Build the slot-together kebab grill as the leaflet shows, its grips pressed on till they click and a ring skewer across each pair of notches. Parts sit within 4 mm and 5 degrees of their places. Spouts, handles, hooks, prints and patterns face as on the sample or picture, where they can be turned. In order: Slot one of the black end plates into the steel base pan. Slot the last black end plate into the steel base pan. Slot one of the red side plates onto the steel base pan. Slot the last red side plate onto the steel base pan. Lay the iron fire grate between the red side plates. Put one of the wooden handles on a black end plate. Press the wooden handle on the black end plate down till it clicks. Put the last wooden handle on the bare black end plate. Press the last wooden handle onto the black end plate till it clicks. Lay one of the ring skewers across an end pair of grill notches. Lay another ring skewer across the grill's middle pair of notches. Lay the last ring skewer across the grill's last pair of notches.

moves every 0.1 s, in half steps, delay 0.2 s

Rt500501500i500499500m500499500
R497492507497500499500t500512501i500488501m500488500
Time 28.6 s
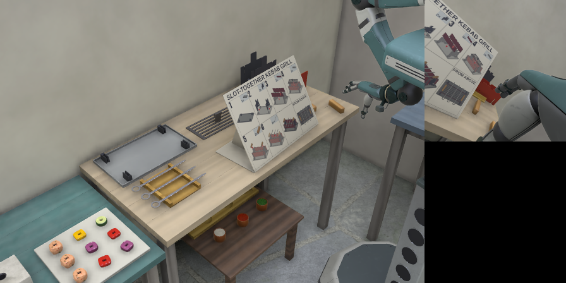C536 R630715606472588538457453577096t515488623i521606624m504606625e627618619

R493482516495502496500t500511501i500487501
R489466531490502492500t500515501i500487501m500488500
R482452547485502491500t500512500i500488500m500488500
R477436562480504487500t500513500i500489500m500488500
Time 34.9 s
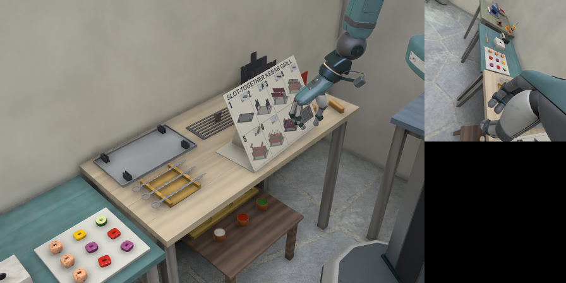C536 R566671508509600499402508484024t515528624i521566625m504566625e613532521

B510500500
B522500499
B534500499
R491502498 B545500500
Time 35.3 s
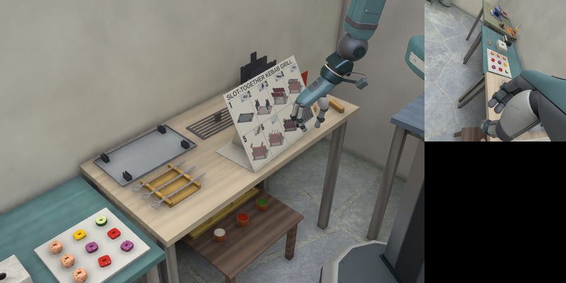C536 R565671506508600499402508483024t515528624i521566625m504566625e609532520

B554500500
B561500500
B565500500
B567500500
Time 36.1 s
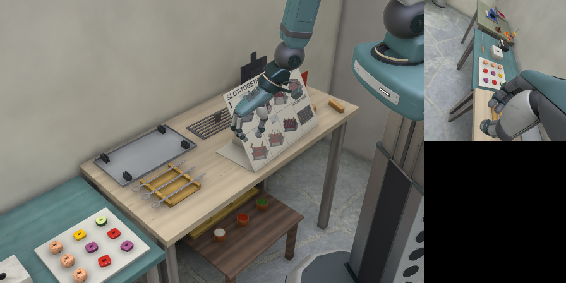C536 R517671494509600499402508483024t515528624i521566625m504566625e561531508

R504498501500500500500 B543500500
B532500500
B520500500
B508500499
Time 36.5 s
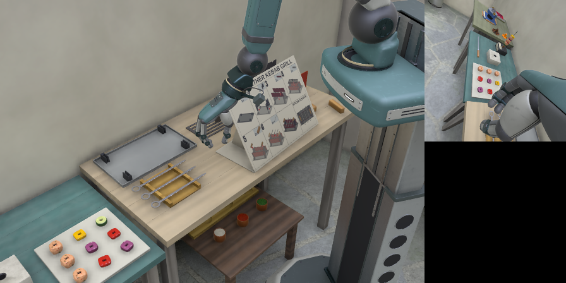C536 R496671489509600499402509483024t515528624i521566625m504566625e543531503

B501500493
B499500482
B500500469
R496502502 B500500457
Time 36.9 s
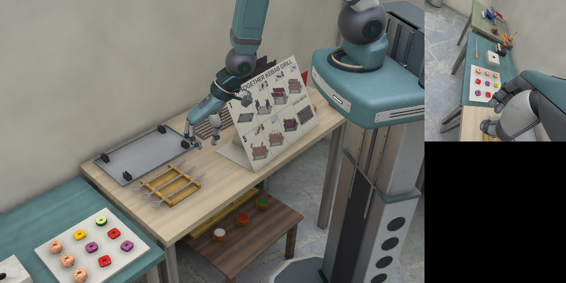C536 R494671491509600499401509485024t515528624i521566625m504566625e541531504

B500500447
B500500438
B500500431
R499500502 B500500426
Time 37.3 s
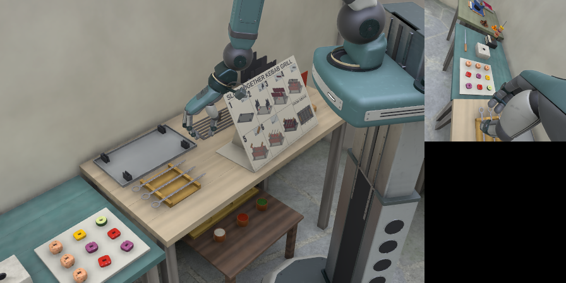C536 R491671505509600498400509497024t515528624i521566625m504566625e539531514

R499500502 B500500422
B500500420
B500500419
B500500421
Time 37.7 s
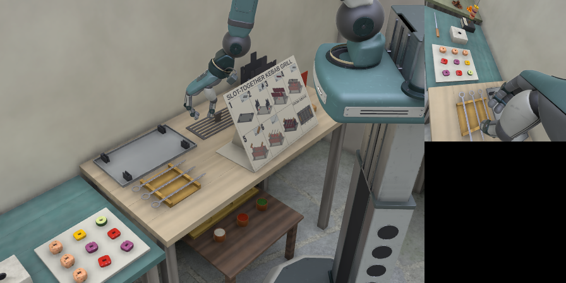C536 R492671534508600496403509522024t515528624i521566625m504566625e540531529

B500500426
B500500432
B500500439
B500500448
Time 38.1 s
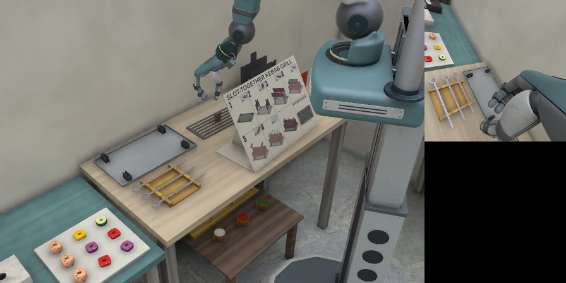C536 R498671558507600494410509543024t515528624i521566625m504566625e545531543

B500500458
R500500500 B500500470
R500500498 B500500482
hold
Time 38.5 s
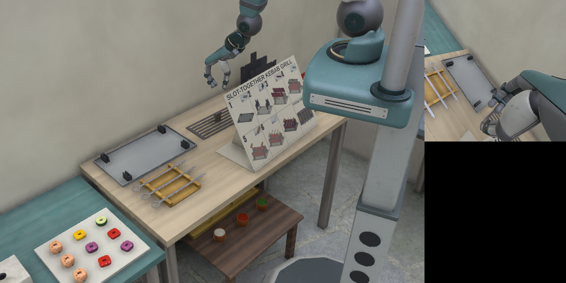C536 R504671571506600493416509553024t515528624i521566625m504566625e548531550

R500500498
hold
hold
hold
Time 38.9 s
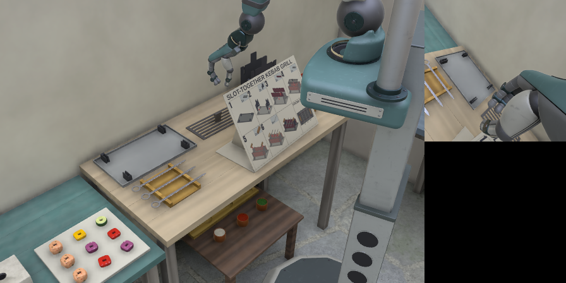C536 R505671572506600493417509555024t515528624i521566625m504566625e549531551

E497500
E480501
E452503
E417506
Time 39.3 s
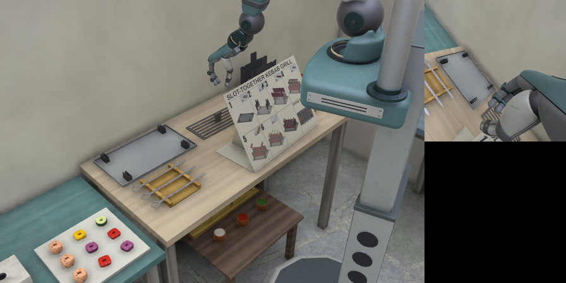C536 R505671572506600493417509555024t515528624i521566625m504566625e549531551

E386508
E362510
E349510
E348510
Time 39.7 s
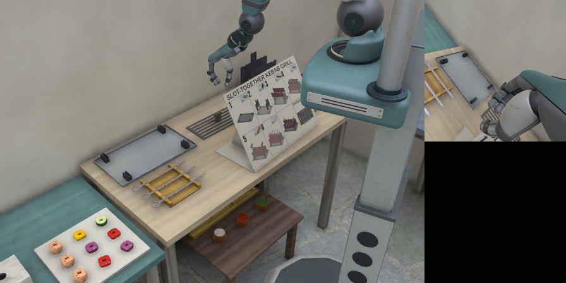C536 R505671572506600493417509555024t515528624i521566625m504566625e549531551

E360509
E383508
E415506
hold
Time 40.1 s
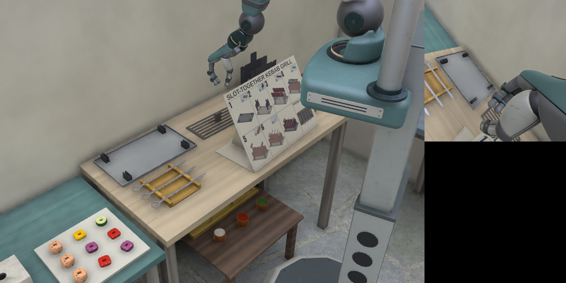C536 R505671572506600493417509555024t515528624i521566625m504566625e549531551

hold
hold
hold
hold
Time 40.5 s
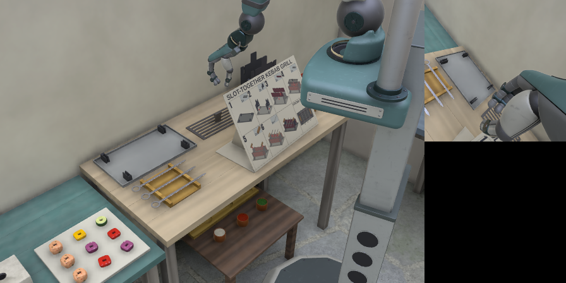C536 R505671572506600493417509555024t515528624i521566625m504566625e549531551

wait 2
R505498515503500499500
R513496533505502498500
R522492557509502499500
R528488574511504498500
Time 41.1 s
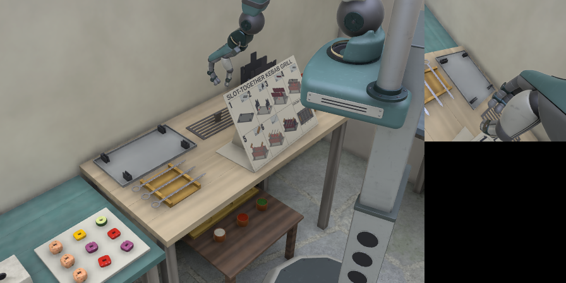C536 R506671574506600494417508555024t515528624i521566625m504566625e550531552

R535486594513504494500
R540484611515504493500
R543484620517504494500
R546484624515504493500
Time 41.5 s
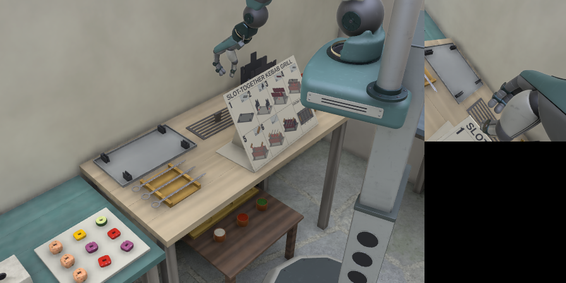C536 R512668591509600502418506558024t515528624i521566625m504566625e555531558

R548484622516506491500
R548482624516504491500
R548482624514504492500
R548484624514506492500
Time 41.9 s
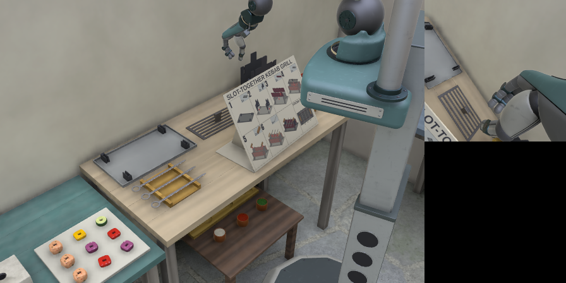C536 R521665616514598513421504561024t515528624i521566625m504566625e562532566

R548484624514504492500
R548482624514504492500
R548482622512504492500
R548484622512504492500
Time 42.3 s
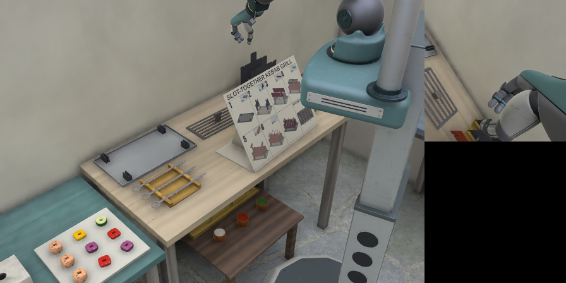C536 R530661642521596521423503564024t515528624i521566625m504566625e567536574

R547484622512504492500
R547484622511504493500
R547482622509504493500
R545482621509502493500
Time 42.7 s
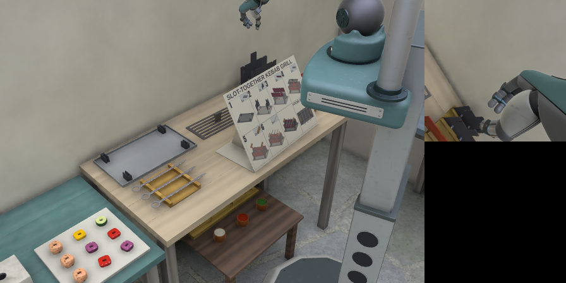C536 R539658668527592527425502566024t515528624i521566625m504566625e571542583

R543484619511502493500
R541486613510502495500
R537486597508502495500
R530488579506502496500
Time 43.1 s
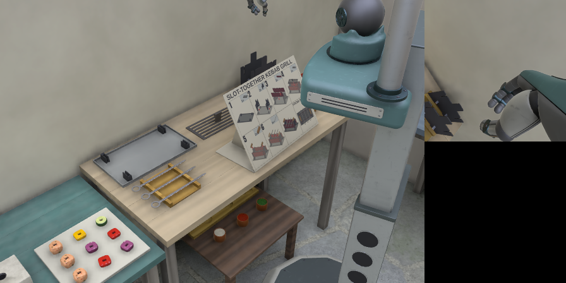C536 R549654693532589532427502568024t515528624i521566625m504566625e574552593

R520492556505502498500
R513496539
R506498519503500499500
hold
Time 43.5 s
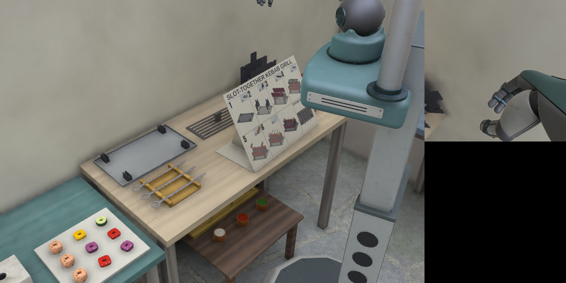C536 R554652708535587535428502569024t515528624i521566625m504566625e576561598

R500498500
hold
hold
hold
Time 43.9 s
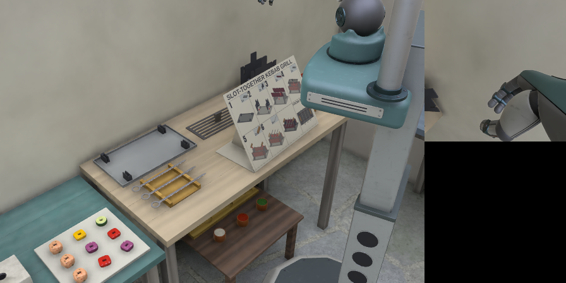C536 R555652710535587535428501569024t515528624i521566625m504566625e576561598

R498502499
R498510499e500510500
R500520500e500520500
R500530500e500530500
R500538500e500538500
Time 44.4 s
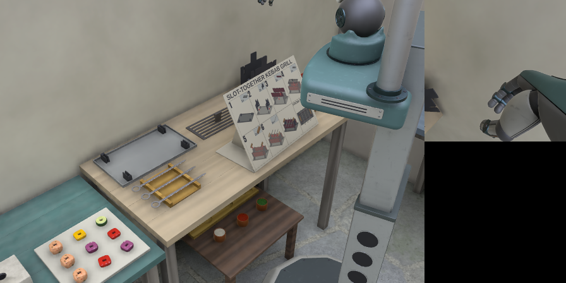C536 R555654710535587535428501569024t515528624i521566625m504566625e576563599

R500550500e499546502
R500552500e499546502
R500544500e500542500
R500540500e501540498
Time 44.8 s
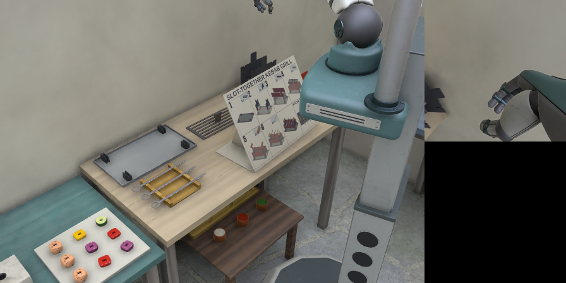C536 R555664710535587535428501569024t515528624i521566625m504566625e576572599

R501540498e500540500
R500540500e500540500
R500538500e500538500
R500536500e500538500
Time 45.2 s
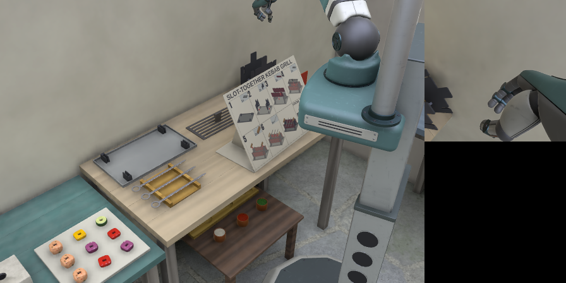C536 R555673710535587535428501569024t515528624i521566625m504566625e576581599

R500536500e501538498
R500540500e500542500
R500540500e500540500
R500538500e500538500
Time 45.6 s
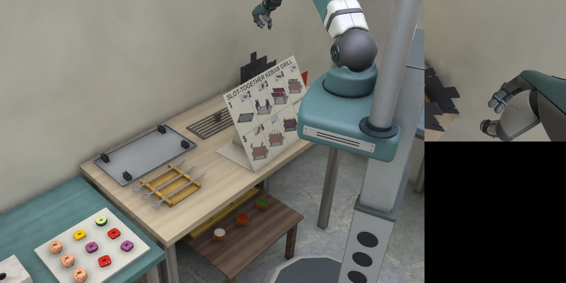C536 R555681710535587535428501569024t515528624i521566625m504566625e576589599

R500536500e500538500
R501540498e500540500
R500542500e500540500
R500538500e500538500
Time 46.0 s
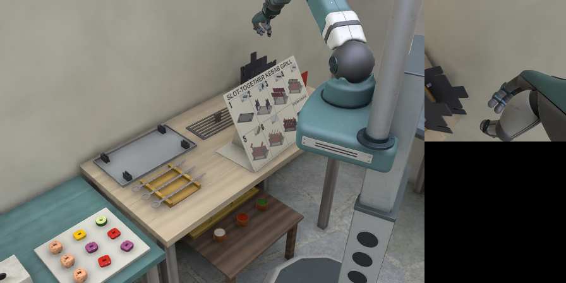C536 R555690710535587535428501569024t515528624i521566625m504566625e576597599

R500536500e501538498
R498540499e501542498
R498546499e500544500
R500542500e500540500
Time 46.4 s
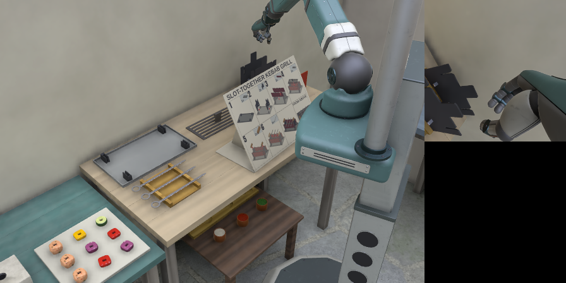C536 R555697710535587535428501569024t515528624i521566625m504566625e576606599

R500536500e501538498
R500530500e501536496
R500522500e501528496
R500510500
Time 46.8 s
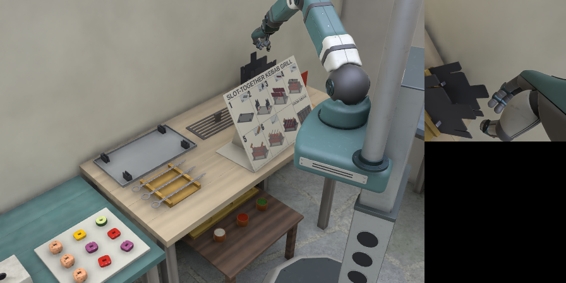C536 R555705710535587535428501569024t515528624i521566625m504566625e576614599

hold
hold
hold
hold
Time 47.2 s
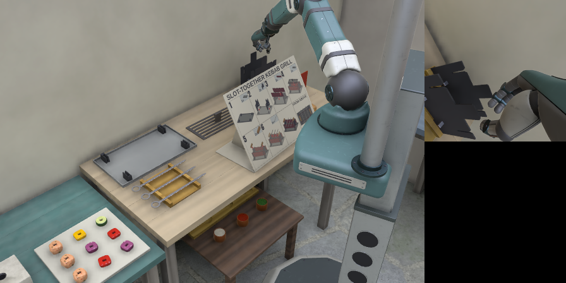C536 R555706710535587535428501569024t515528624i521566625m504566625e576616598

R500514500
R497528501
R497538501
R497540501
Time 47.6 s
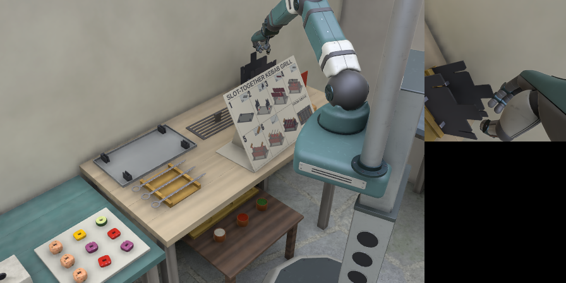C536 R555709710535587535428501569024t515528624i521566625m504566625e576617599

R500536500
R500528500
R500518500
hold
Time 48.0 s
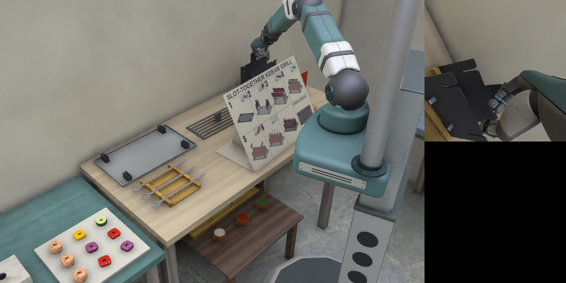C536 R555717710535587535428501569024t515528624i521566625m504566625e576622601

hold
Rt500505500i500496500m500495500
hold
Ri500495500m500495500
Rt500503500i500495500m500495500
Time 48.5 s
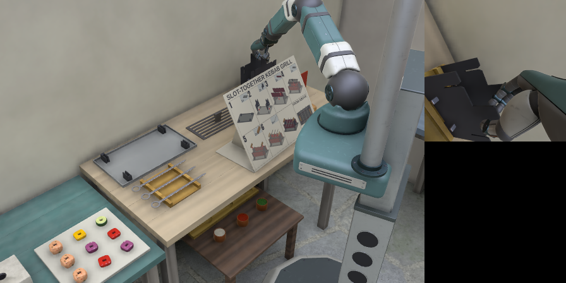C536 R555717710535587535428501569020t515530624i521565625m504564625e576622601

Rt500503500i500495500m500495500
Rt500503500i500495500m500495500
Rt500503500i500495500m500495500
Rt500503500i500495500m500495500
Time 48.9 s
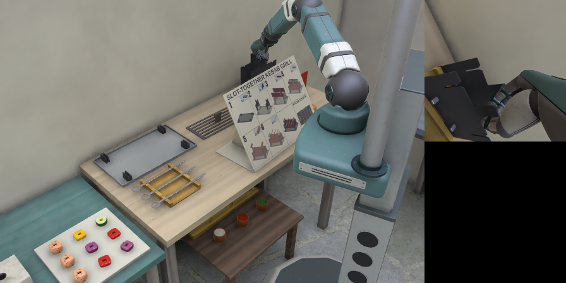C536 R555717710535587535428501569010t516534624i521559625m504558625e576622601

Rt499503500i500495500m500495500
Rt499500500i500498500m500499500
Rt500506498i500496498m500498498
Rt501513495i499492496m500496497
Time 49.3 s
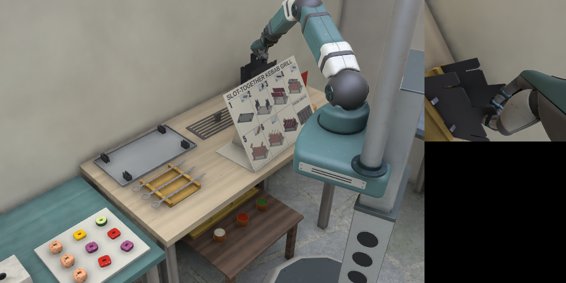C536 R555717710535587535428501569000t515537624i521553625m504553625e576622601

Rt502519493i499488495m500494497
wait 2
R500482500i499489495m501494497
R499464497
R490442492502498501500
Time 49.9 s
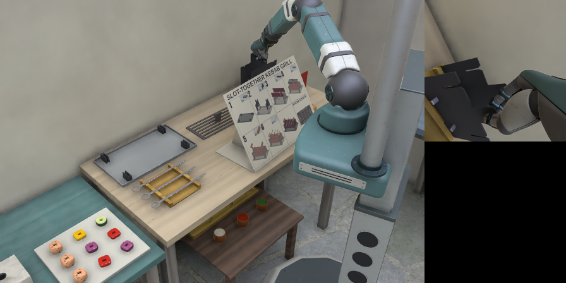C536 R555717710535587535428502569000t516539624i521552625m504552625e576622601

R479430477501494498500
R456434452500488496500
R435460433498482495500i498490496m500497499
R422476424496480494500
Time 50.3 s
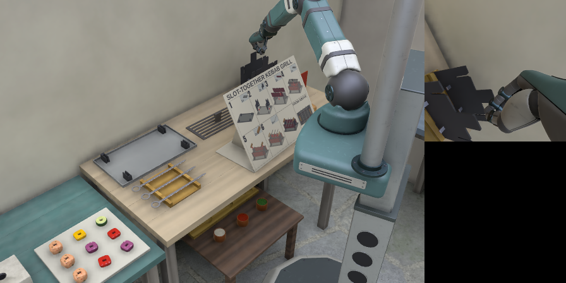C536 R550705705535586537425502566000t515544622i522550624m505549623e574612596

R446488446498486495500t502512495i499489495
R478496479i500488495
hold
R501502503500500500500
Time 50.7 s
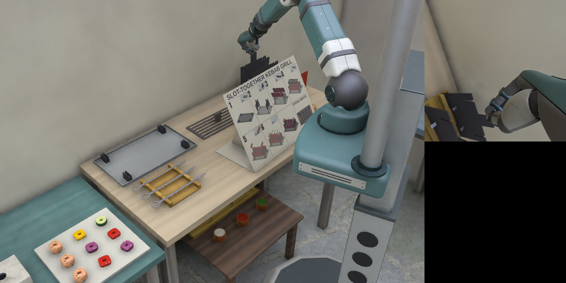C536 R539701695533585540418505558000t515544622i522551625m504548623e571605590

R509502505500502500500t502507497i499493497m500500499
R521506512500504500500t500495500i500504500m499509502
R537516527501510503500t500484502i501514502m500512502
R550522538500512504500t499482502i501515501m500516502
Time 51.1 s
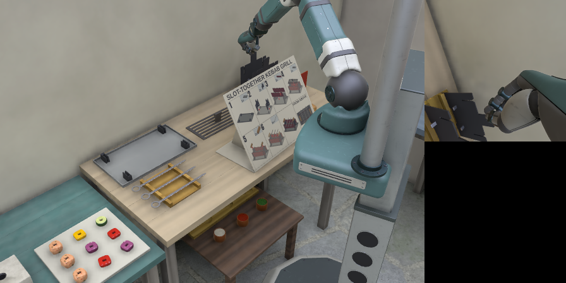C536 R541702696534585539419505559000t515544622i522552625m504550623e571605591

R557526541500514504500t500486502i500513501m500512501
R557524541501514503500
R548518533501510503500i499502499
R534514523501508503500
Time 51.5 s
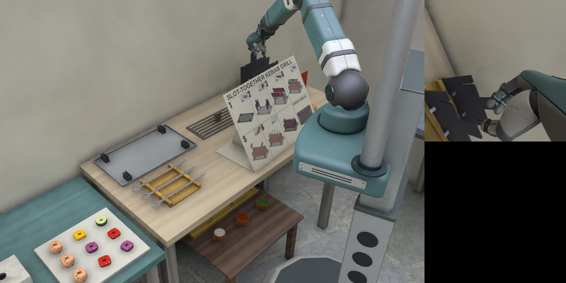C536 R552707704535586536425503566025t515527624i522567626m504566626e575612596

R520508514
Rt500501500i499499500
hold
hold
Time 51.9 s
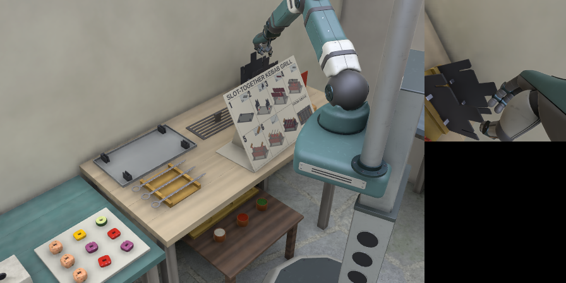C536 R557709707536587535428502569026t515526624i522567625m504567626e577614598

R501510498
R501524498502500501500
R501534498
R499536497
R498532499
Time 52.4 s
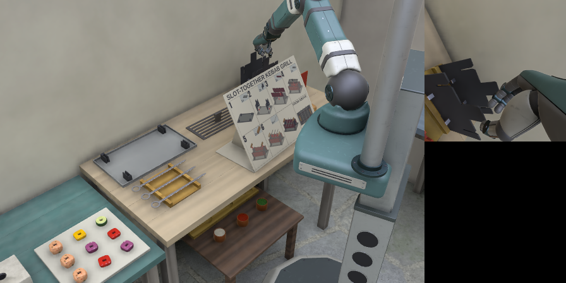C536 R557712707535586536428501569025t515527624i521566625m504567626e577616599

R500526500
R500516500
hold
hold
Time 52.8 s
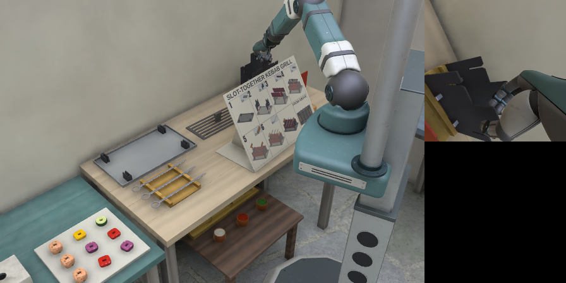C536 R557718707535586536428501569025t515527624i521566625m504567626e577620600

Rt500504500i500495500m500494499
hold
Rt500504500i500495500m500494500
Rt500504500i500495500m500495500
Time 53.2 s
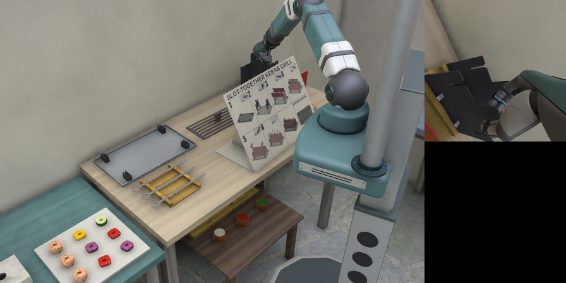C536 R557719707535586536428501569018t515530624i521563625m504563625e576620600

Ri500495500m500496500
Rt500504500i500495500m500495500
Rt500504500i500494500m500495500
Rt500504500i500495500m500495500
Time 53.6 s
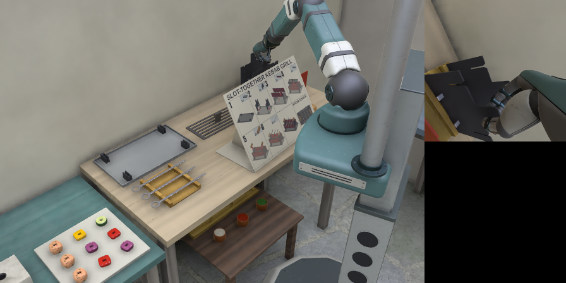C536 R557718707535586536428501569009t515533624i521557626m504558625e576620600

Rt500504500i500495500m500495500
Rt500504500i500500499m500496500
Rt500504500i500500499m500500499
Rt500501500i500499499m500498499
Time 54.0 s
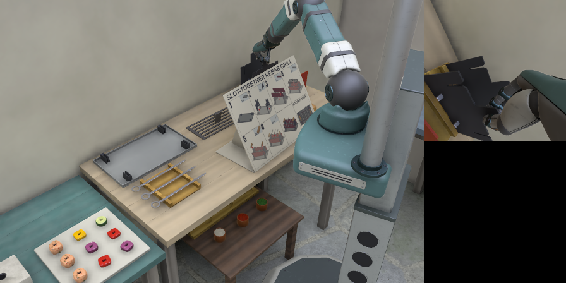C536 R556718707535586536428501569001t515538624i521554626m504553626e576620600

Rt501508497i499490497m501495498
Rt502517492i499483494m501491496
Rt503524489i498479492m501489495
Ri498481492
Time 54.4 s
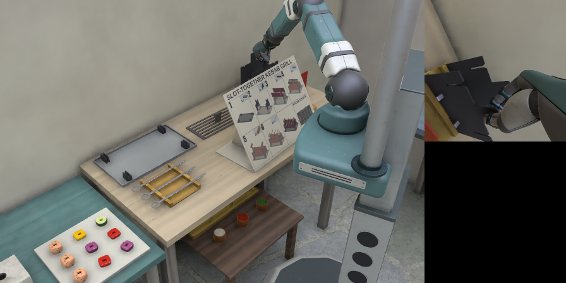C536 R557718707535586536428501569000t515540624i521553626m504552626e576620600

R501498498
R501494498
R503486499
R503480499
R503478499
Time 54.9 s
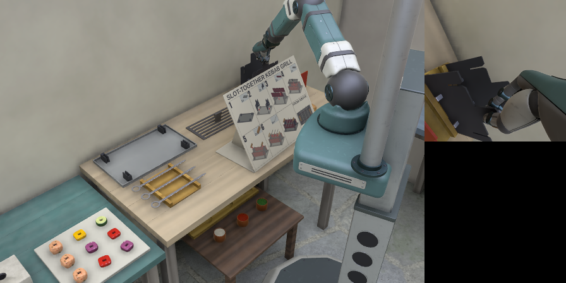C536 R556718707535586536428501569000t516540624i523552626m504551626e576619600

hold
hold
hold
R497484503
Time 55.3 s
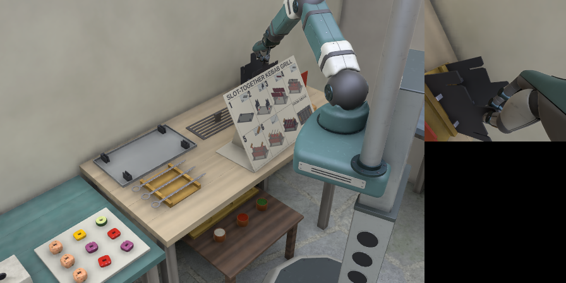C536 R557718707536586535428501569000t517540624i523552626m504551626e576619600

R493486508
R490488509
R493488506500500500500
R496480500
